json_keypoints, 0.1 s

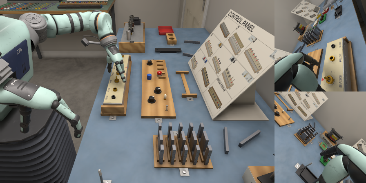R 397 -330 196, -1 0 -100, 100 0 -1, 81, tips 13 -10 103, 18 89 104, 3 90 105. L 469 69 70, 0 0 -100, -66 75 0, 61, tips 13 11 103, 13 -89 104, 5 -36 62. Base. Camera 563 -573 457, -2 81 -59, 100 1 -1
{"right": {"points": [397.8, -330.8, 315.8, 346.8, -330.4, 196.1, 447.4, -330.6, 195.5], "thumb": [12.6, -10.3, 103.3], "index": [17.8, 89.0, 104.3], "middle": [3.4, 89.6, 105.3]}, "left": {"points": [468.9, 69.3, 189.7, 442.2, 99.2, 69.6, 495.3, 38.5, 69.8], "thumb": [13.2, 10.6, 103.0], "index": [13.0, -88.8, 103.8], "middle": [5.4, -36.5, 62.0]}, "base": [0.0, 0.0, 0.000]}

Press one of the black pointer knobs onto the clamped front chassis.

{"right": {"points": [397.8, -330.8, 315.8, 346.8, -330.5, 196.1, 447.4, -330.7, 195.5]}, "left": {"points": [469.7, 70.0, 194.2, 445.1, 97.4, 74.1, 494.0, 41.4, 74.4], "thumb": [13.2, 3.6, 105.0], "index": [13.0, -81.8, 105.8], "middle": [5.4, -36.5, 62.1]}}
